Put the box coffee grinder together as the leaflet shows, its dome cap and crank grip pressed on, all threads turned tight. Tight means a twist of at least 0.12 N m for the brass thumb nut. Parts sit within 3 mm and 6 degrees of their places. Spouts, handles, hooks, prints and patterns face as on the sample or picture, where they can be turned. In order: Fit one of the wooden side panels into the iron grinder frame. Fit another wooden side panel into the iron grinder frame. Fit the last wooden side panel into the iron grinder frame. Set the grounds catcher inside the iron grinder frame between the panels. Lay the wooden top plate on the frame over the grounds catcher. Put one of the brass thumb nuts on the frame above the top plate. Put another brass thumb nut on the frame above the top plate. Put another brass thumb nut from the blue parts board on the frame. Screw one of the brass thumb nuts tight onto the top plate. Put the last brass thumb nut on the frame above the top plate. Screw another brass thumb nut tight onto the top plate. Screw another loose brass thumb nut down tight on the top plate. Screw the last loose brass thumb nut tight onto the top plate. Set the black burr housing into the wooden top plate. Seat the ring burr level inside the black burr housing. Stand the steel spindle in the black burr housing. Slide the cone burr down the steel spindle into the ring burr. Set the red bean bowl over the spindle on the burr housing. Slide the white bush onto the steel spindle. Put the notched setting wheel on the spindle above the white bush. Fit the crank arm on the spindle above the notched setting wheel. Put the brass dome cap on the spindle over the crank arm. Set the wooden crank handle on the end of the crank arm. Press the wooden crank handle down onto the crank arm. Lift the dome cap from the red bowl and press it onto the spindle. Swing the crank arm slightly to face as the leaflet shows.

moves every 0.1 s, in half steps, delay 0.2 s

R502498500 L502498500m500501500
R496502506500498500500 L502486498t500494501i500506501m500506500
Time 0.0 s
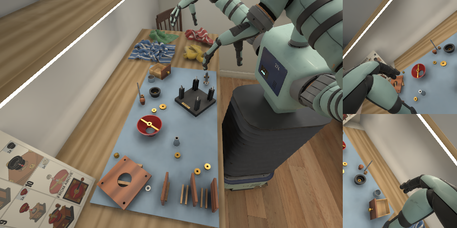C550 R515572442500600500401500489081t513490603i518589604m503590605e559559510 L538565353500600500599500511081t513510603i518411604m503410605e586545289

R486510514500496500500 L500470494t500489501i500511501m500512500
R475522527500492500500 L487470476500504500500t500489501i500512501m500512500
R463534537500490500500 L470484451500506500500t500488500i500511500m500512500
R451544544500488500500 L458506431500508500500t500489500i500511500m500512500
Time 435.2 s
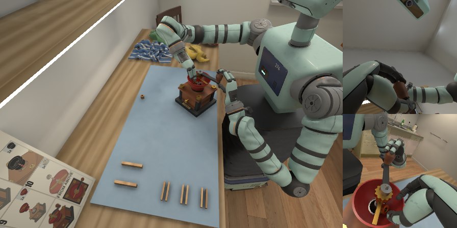C550 R523606394532594510534499406015t513520604i513559605m505537562e532595468 L548599382460508591507600494035t513487605i520443605m505437606e614656302

R506506502t500505499i500495499m500500499
R506506502t500501500i500501500m501500500
R506506504500500498500t500504499i500497499
R506506504t500498501i500501501m500500501
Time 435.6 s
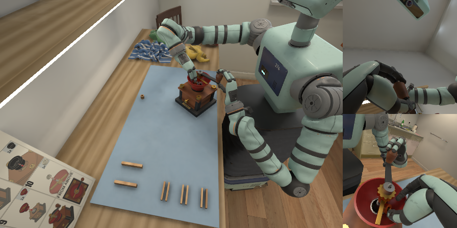C550 R524608394533594510534498406012t513522604i513557605m505537562e532597468 L548599382460508591507600494035t513487605i520443605m505437606e614656302

R506508502
R506506502
R506506502t500499500
R506506502
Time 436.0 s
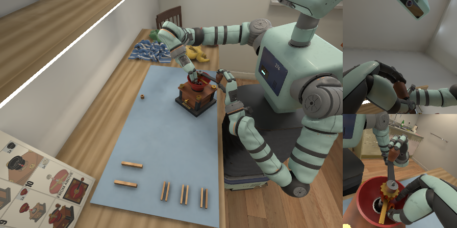C550 R525611394534594510534498406012t513522605i513557606m505536562e533598469 L548599382460508591507600494035t513487605i520443605m505437606e614656302

R506506502
R506506504
R506506504
R506506502
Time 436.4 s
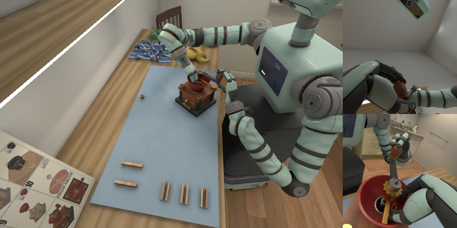C550 R526612394534594510534498406012t513522605i513557606m505536562e533600470 L548599382460508591507600494035t513487605i520443605m505437606e614656302

R504506502
R504504502
hold
Rt499498500
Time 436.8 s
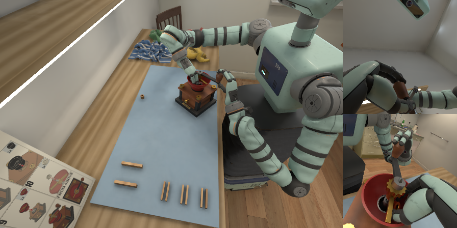C550 R527614395533594510534498406011t513523604i513557606m505536562e533601470 L548599382460508591507600494035t513487605i520443605m505437606e614656302

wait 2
Rt499497501
hold
Rt499499501i500497500
Rt499504500i500494500
Ri500494500
Rt499505500i500493500
Rt500502500i500496499
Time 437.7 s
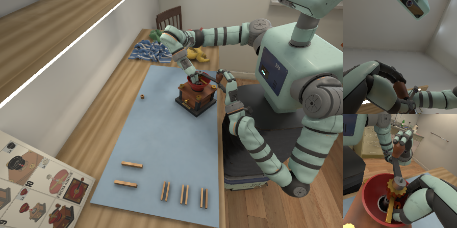C550 R527614395534594510534498406009t513524605i513555606m505536562e533601471 L548599382460508591507600494035t513487605i520443605m505437606e614656302

Rt500506498i501492497m500500498
Rt501508497i502491496m500500497
hold
Rt500510498i501491498m500500497
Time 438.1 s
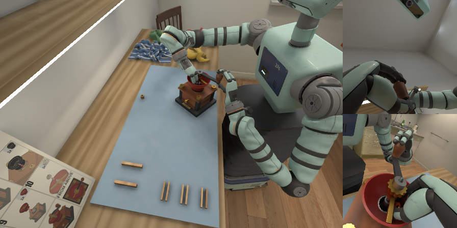C550 R527614395534594510534498406006t513525605i513552606m505537562e533602471 L548599382460508591507600494035t513487605i520443605m505437606e614656302

Rm500500497
Rt500509498
Rm500500497
hold
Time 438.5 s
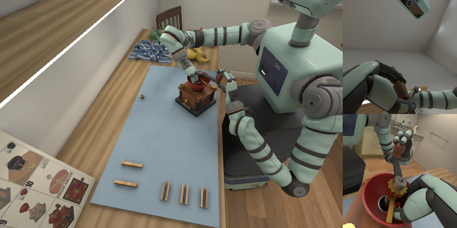C550 R527614395534594510534498406005t513526604i513551606m505537559e533602471 L548599382460508591507600494035t513487605i520443605m505437606e614656302

hold
Rm500500498
hold
hold
Rm500501498
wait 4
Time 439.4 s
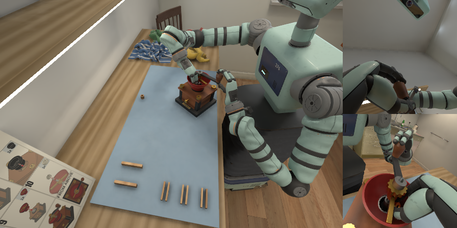C550 R527614395534594510534498406006t513526605i513551606m505538552e533602471 L548599382460508591507600494035t513487605i520442605m505437606e614656302

hold
Li499504499
hold
Lt499486498
hold
Li499505499
Lt500487498
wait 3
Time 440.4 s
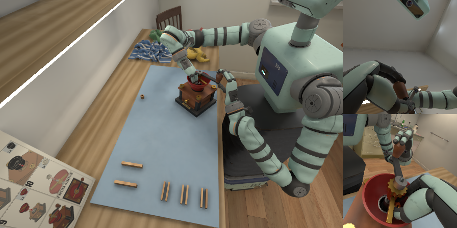C550 R527614395534594510534498406006t513526605i513551606m505538552e533602471 L548599382460508591507600494035t512487605i520442605m505437606e614656302

hold
Lt501487498
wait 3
Lm500506499
hold
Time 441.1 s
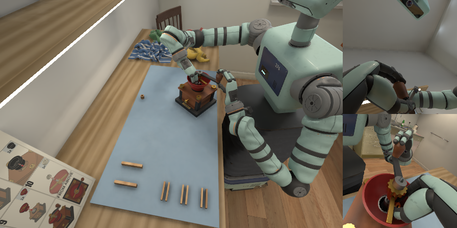C550 R527614395534594510534498406006t513526605i513551606m505538552e533602471 L548599382460508591507600494035t512487605i520442605m505437606e614656302

hold
hold
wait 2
R500492500 Lt500487498
R496486500
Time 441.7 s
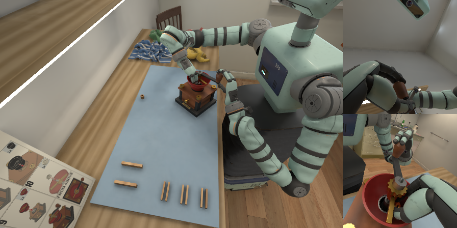C550 R527614395534594510534498406006t513526605i513551606m505538552e533602471 L548599382460508591507600494035t512487605i520442605m505437606e614656302

R496484498
R498484498
R496482500
R494478500
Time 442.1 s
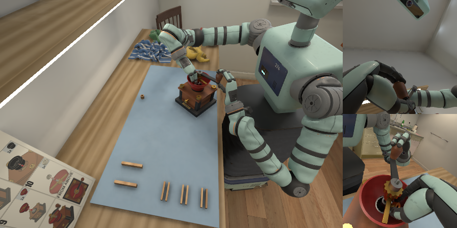C550 R526612394534594510534498406005t513527605i513551606m505538552e533600470 L548599382460508591507600494035t512487605i520442605m505437606e614656302

R492474498
R490472496
R488470496
R488470496
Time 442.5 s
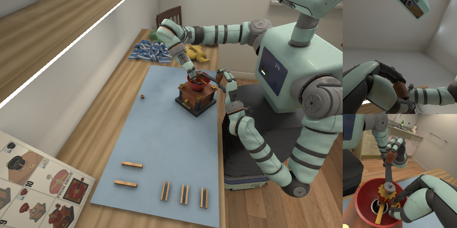C550 R524608394534594510534498406005t513527604i513551606m505538552e532596468 L548599382460508591507600494035t512487605i520442605m505437606e614656302

R490472498
R492476498 Li500505499
R496482500
Lm500507498
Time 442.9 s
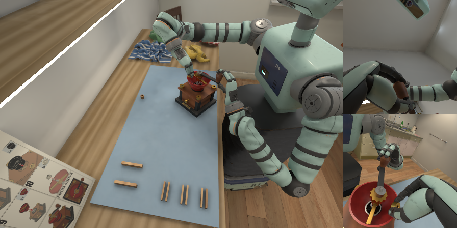C550 R520602393534594510534498406005t513527604i513551606m505538552e532591466 L548599382460508591507600494035t512487605i520442605m505437606e614656302

hold
hold
hold
hold
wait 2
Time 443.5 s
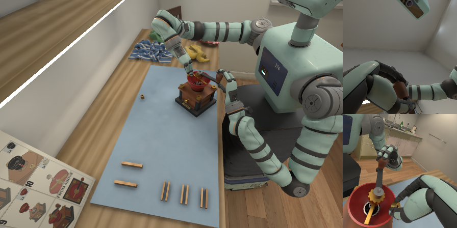C550 R520601393534594510534498406005t513527604i513551606m505538552e532590465 L548599382460508591507600494035t512487605i520442605m505437606e614656302

hold
hold
Rt502508498
hold
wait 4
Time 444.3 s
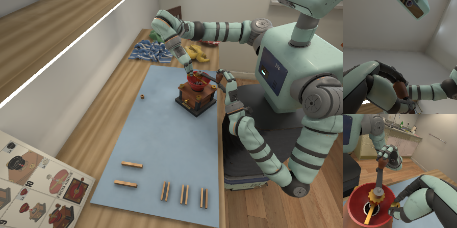C550 R520601393534594510534498406005t514526605i513551606m505538552e532590465 L548599382460508591507600494035t512487605i520442605m505437606e614656302

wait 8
Rt500509498 Lt501487497
hold
Lt501487498i499505499
hold
hold
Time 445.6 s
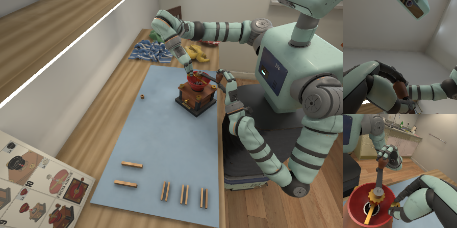C550 R520601393534594510534498406005t514527605i513551606m505538552e532590465 L548599382460508591507600494035t513487604i520442605m505437606e614656302

hold
hold
hold
hold
Lt500487498
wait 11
Rt500508497
hold
hold
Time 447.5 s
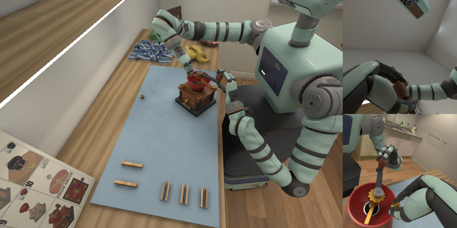C550 R520601393534594510534498406005t513527605i513551606m505538552e532590465 L548599382460508591507600494035t513487604i520442605m505437606e614656302

hold
hold
hold
hold
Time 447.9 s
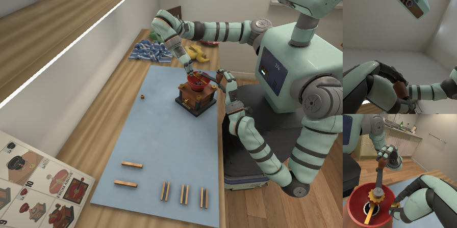C550 R520601393534594510534498406005t513527604i513551606m505538552e532590465 L548599382460508591507600494035t513487604i520442605m505437606e614656302

Lt499487498
hold
hold
Lt500487498
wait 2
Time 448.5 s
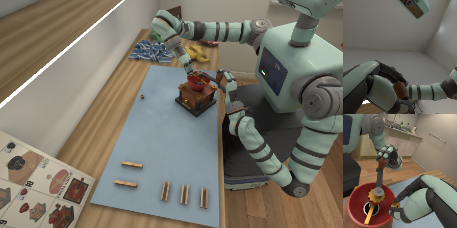C550 R520601393534594510534498406005t513527604i513551606m505538552e532590465 L548599382460508591507600494035t512487604i520442605m505437606e614656302

hold
hold
Lt501487498
Rt500508498i502490497
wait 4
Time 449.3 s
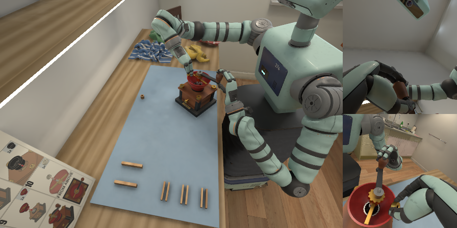C550 R520601393534594510534498406005t513527604i513551606m505538552e532590465 L548599382460508591507600494035t513487604i520442605m505437606e614656302

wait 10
Rt502508498 Lm501507498
hold
hold
hold
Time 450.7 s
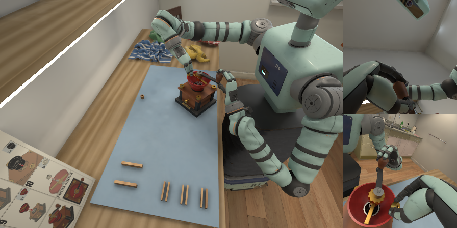C550 R520601393534594510534498406005t512526604i514551606m505538552e532590465 L548599382460508591507600494035t513487604i520442605m505437606e614656302

hold
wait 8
Lt501487498
hold
Lm499506498
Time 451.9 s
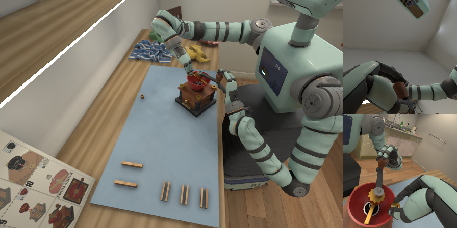C550 R520601393534594510534498406005t513526604i514551606m505538552e532590465 L548599382460508591507600494035t513487604i520442605m506437606e614656302

hold
hold
hold
hold
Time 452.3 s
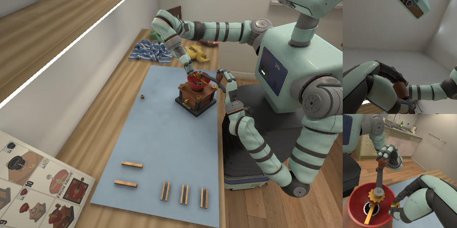C550 R520601393534594510534498406005t513526604i514551606m505538552e532590465 L548599382460508591507600494035t513487604i520442605m505437606e614656302

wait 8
Lt500487498
hold
R500498502
R488496508498504498500
R473492517496510496500 Lm500506499
R457492527494518492500
R451494536494522490500
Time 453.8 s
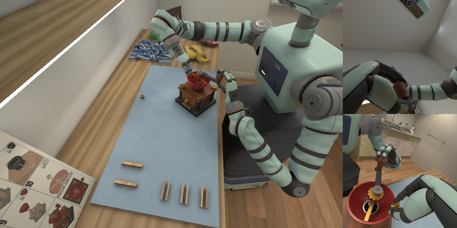C550 R519601393534593509533497406005t513526604i514551606m505538552e532590465 L548599382460508591507600494035t513487604i520442605m505437606e614656302

R460502545492526490500 Lm500507499
R472510555492528488500
R482514559494528486500
R486516561493526484500
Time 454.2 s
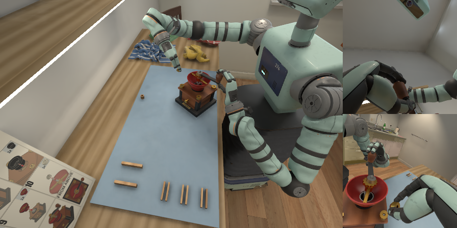C550 R508601402542590496514490402005t513526604i514551606m505538552e532591471 L548599381460508591507600494035t513487604i520442605m505437606e614656302

R490518560493526484500
R494520560493526482500
R496522560495526482500
R496522560495526482500
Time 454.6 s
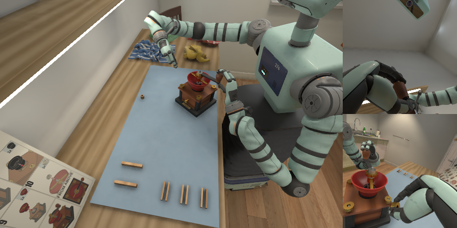C550 R505605415551584482492484402005t513526604i514551606m505538552e536597485 L548599382460508591507600494035t513487604i520442605m505437606e614656302

R496524558495524480500
R498526554497522478500
R500530552497522476500e529534531
R500534548497522476500e529544523
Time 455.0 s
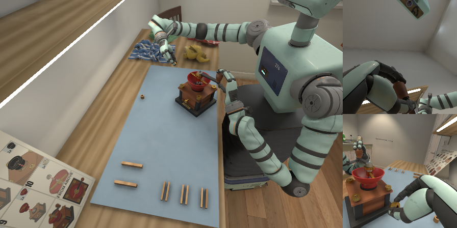C550 R504610427558575468470483406005t513526604i514551606m505538552e543603497 L548599382460508591507600494035t513487604i520442605m505437606e614656302

R501540542497522476500e529540521
R503546534499520476500e529542515
R509556524499520476500e528548509
R511566516499518476500
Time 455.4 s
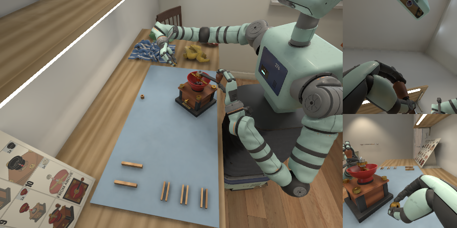C550 R504619437564563456452489413005t513526604i514551606m505538552e550611504 L548599382460508591507600494035t513487604i520442605m505437606e614656302

R512568510499516476500 Lt499487498
R510566506499514480500t502508498
R506552502500508488500
R504534500 Lt500487498m500507498
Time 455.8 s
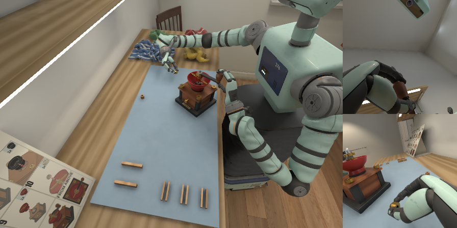C550 R506633440568550447439498421005t513526604i514551606m505538552e557621506 L548599382460508591507600494035t513487604i520442605m505437606e615656302

R502516500
Lt501487498
hold
hold
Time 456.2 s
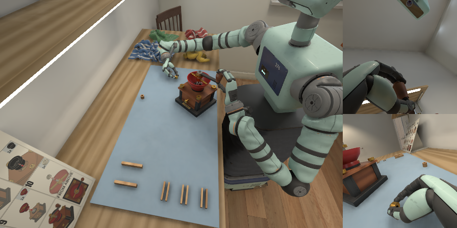C550 R506640441569547445438500422005t514526604i514551606m505538552e559625506 L548599382460508591507600494035t512487604i520442605m505437606e615656302

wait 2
R504496498
hold
R502496498
hold
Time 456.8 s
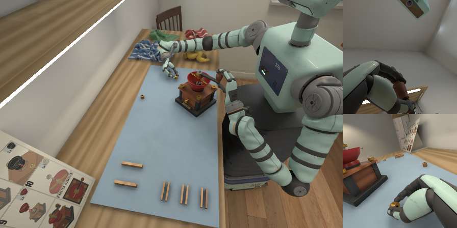C550 R506640440569548445438500422005t514526604i514551606m505538552e559625506 L548599382460508591507600494035t512487604i520442605m505437606e615656302

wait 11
Rt500508498
hold
hold
hold
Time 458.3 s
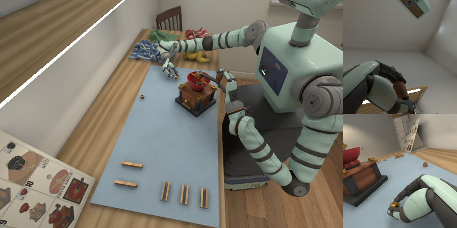C550 R506640440569548445438500422005t514526604i514551606m505538552e559625506 L548599382460508591507600494035t513487604i520442605m505437606e615656302

hold
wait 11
R502500500t500510498i501489496
R502504500t500511497i501488495
R502506500498500498500
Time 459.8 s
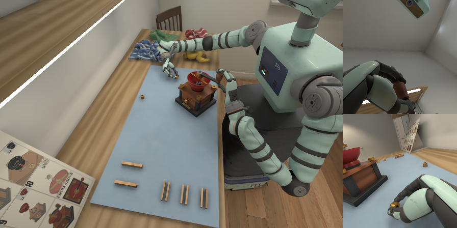C550 R506640440569548445438500422005t514526604i514551606m505538552e559625506 L548599382460508591507600494035t513487604i520442605m505437606e615656302

R504506500t500509498i501491497
Rt500503499i500497499
Rt500499500i500501500
Rt500499500i500501500
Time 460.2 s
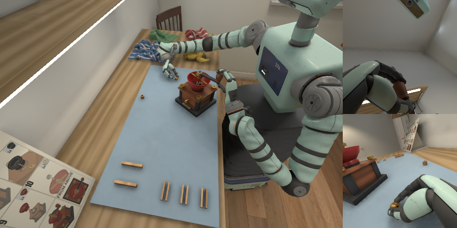C550 R506642440569546445438500422006t513526605i513550605m505538552e559626505 L548599382460508591507600494035t513487604i520442605m505437606e615656302

Rt501498500i500502500 Lt501487498
Rt501498500i500502500
Rt500495500i500506500m500500501
Rt500494500i500508500m500500502
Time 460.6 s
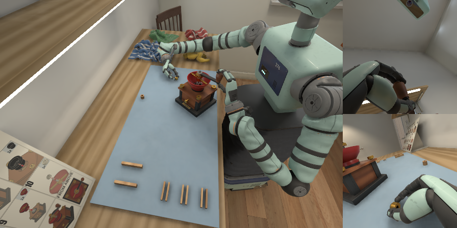C550 R506642440569547445438500422009t514524605i513553606m505538552e559626505 L548599382460508591507600494035t513487604i520442605m505437606e615656302

Rt499496500i500506500m500499506
Rm500500505
Rm500500505
Rm500500505
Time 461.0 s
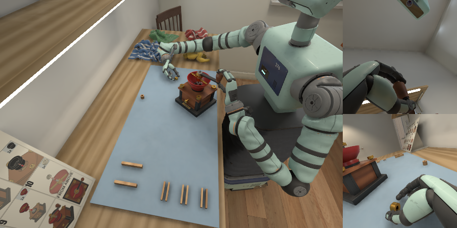C550 R506642440569547445438500422017t513519605i513560606m505537556e559626505 L548599382460508591507600494035t513487604i520442605m505437606e615656302

hold
Rm500500502
Rm500500501 Lt500487498
hold
hold
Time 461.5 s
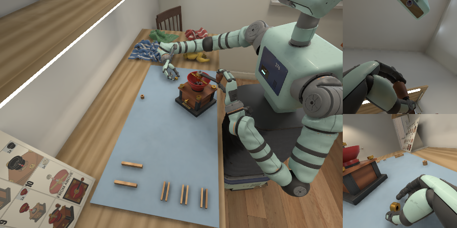C550 R506642440569547445438500422018t513518605i513560606m505537562e559626505 L548599382460508591507600494035t513487604i520442605m505437606e615656302

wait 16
Lt499487498
hold
hold
Lt500487498
hold
hold
hold
hold
hold
hold
hold
hold
Lt501487499
hold
Lt501487498
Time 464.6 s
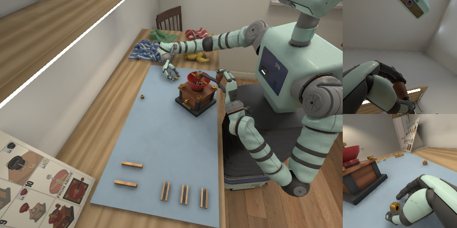C550 R506642440569547445438500422018t513518605i513560606m505537562e559626505 L548599382460508591507600494035t512487604i520442605m505437606e615656302

hold
hold
hold
hold
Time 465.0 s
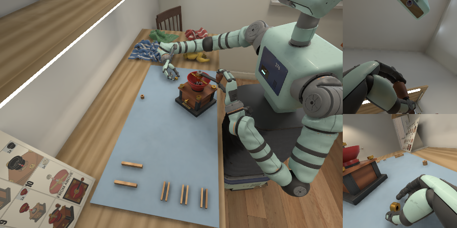C550 R506642440569547445438500422018t513518605i513560606m505537562e559626505 L548599382460508591507600494035t513487605i520442605m505437606e615656302

hold
Lm500507498
hold
hold
hold
hold
Lt500487498
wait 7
R502496498504500504500
R502496498510500510500
R504494498517500515500
R506494498521500521500
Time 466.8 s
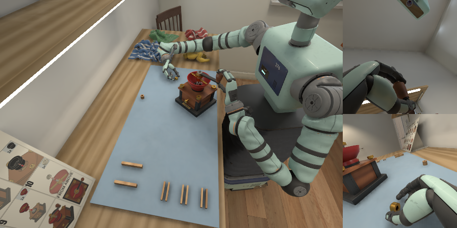C550 R506642440569548445438500422018t513518605i513560606m505537562e559626505 L548599382460508591507600494035t513487605i520442605m505437606e615656302

R506494498525502525500
R506494496527502525500
R506494496527502525500
R506494496527502527500
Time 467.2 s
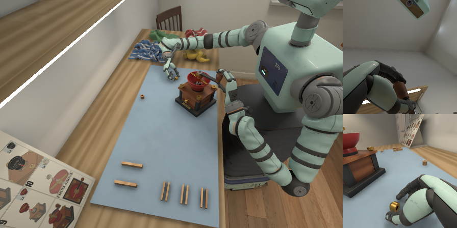C550 R507642440560566454437503422018t513518605i513560606m505537562e560623509 L548599382460508591507600494035t513487605i520442605m505437606e615656302

R506494496527502527500
R506494498525502527500
R508494496525502527500
R508494496527502525500
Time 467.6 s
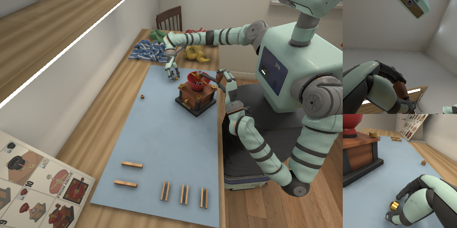C550 R507642440544584469435506424018t513518605i513560606m505537562e561618512 L548599382460508591507600494035t513487605i520442605m505437606e615656302

R506496496527502525500
R506496496525502527500
R508496496525502527500
R508496496525502527500e494498496
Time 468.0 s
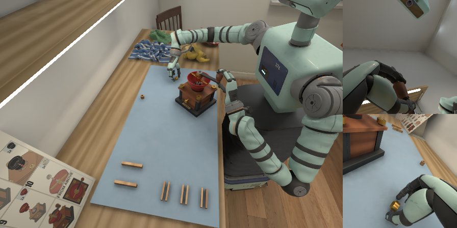C550 R507642440525596486432508427018t513518605i513560606m505537562e561615514 L548599382460508591507600494035t513487605i520442605m505437606e615656302

R506498496525502529500
R506498496525504529500
R508496496525504527500
R508498496525502527500
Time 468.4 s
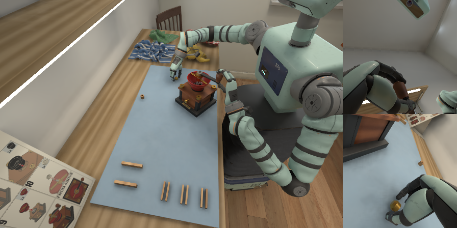C550 R508642439504600505429506429018t513518605i513560606m505537562e561613514 L548599382460508591507600494035t513487605i520442605m505437606e614656302

R508498496523502529500
R508500496523502527500
R506500496523502525500
R506500496521502523500
